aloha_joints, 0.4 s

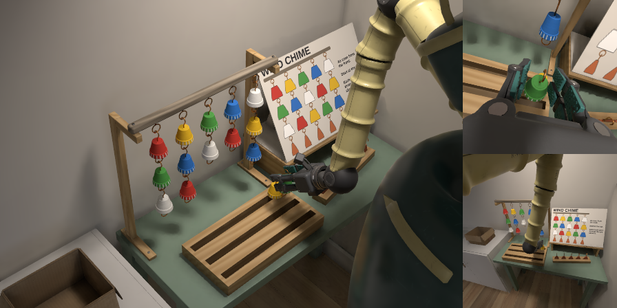R joints 109 15 11 120 -8 61 -20, 714 -189 149, 81 13 -58, 16 -99 -1, 44. Torso joints 826. Camera -308 685 1403, 63 -42 -66, -55 -83 1
[1.905, 0.269, 0.191, 2.093, -0.136, 1.072, -0.352, 0.39, 0.826]

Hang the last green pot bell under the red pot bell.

[1.977, 0.181, 0.268, 2.059, 0.022, 0.990, -0.383, 0.31, 0.826]
